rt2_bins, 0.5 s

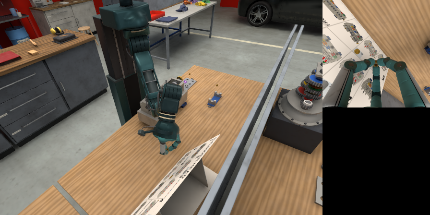R 511 -222 202, 0 0 -100, -45 89 0, 8, tips 0 -13 151, 10 6 152, -11 6 152. Base. Camera 841 -511 799, -59 49 -65, 68 73 -6

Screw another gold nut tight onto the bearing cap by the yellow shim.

0 151 215 132 128 127 185 255 128 128 128 128 128 128 128 128 128 128 128 128
